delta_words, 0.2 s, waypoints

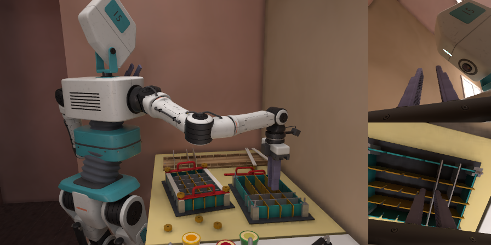R 315 451 957, 0 100 0, 14 0 -99, 20. L -230 17 1352, 50 -74 -44, -76 -14 -63, 30. Base. Camera 1347, -1 21 98, 100 3 0

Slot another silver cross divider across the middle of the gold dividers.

R left 21 up 17 away 38 ccw 7 L right 0 B500500500
